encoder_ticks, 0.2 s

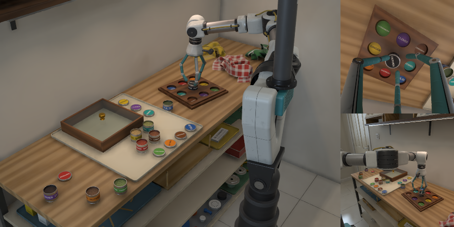R joints 112 75 -119 91 95 -78 -52, 537 -578 72, 1 1 -100, 40 92 2, 56, tips 0 -32 198, 33 17 199, -29 18 199. Torso joints 305. Base. Camera -211 1107 1047, 39 -75 -54, -89 -46 0
3320,2898,697,3078,3127,1166,1451,56,0,-32,198,33,17,199,-29,18,199,305,0,0,2048

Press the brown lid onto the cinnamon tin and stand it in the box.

3336,2926,714,3205,3100,1139,1584,69,0,-41,199,36,20,199,-35,21,199,305,0,0,2048
